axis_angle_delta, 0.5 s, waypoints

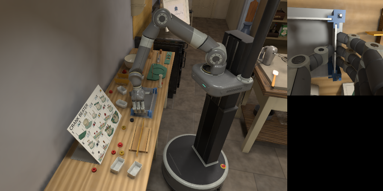R 490 -135 57, -9 19 -98, 51 85 12, 1, tips 0 -14 176, 30 10 178, 0 10 178, -30 11 178. Base. Camera 847 910 1036, -27 -75 -61, -94 33 1

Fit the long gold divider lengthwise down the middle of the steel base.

position: 0.0 0.0 -0.1; gripper: 1.3; thumb: 0.0 -0.5 0.0; index: 0.0 0.6 0.0; middle: 0.0 0.6 0.0; ring: 0.0 0.6 0.0
base: 0.0 0.0 0.0
